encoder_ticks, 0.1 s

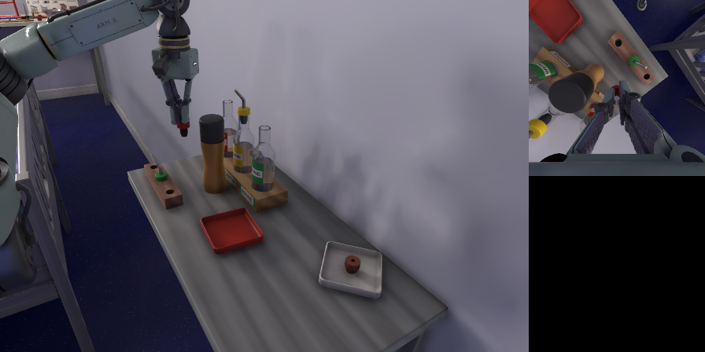R joints -75 108 69 93 -111 -109 -56, 665 207 1009, -1 -1 -100, -52 85 0, 7. Torso joints 586. Base. Camera 240 -468 1321, 62 59 -52, 70 -71 3
1195,3278,2837,3104,789,809,1408,7,586,0,0,2048

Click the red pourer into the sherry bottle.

1279,3300,2842,2962,821,773,1642,0,586,0,0,2048
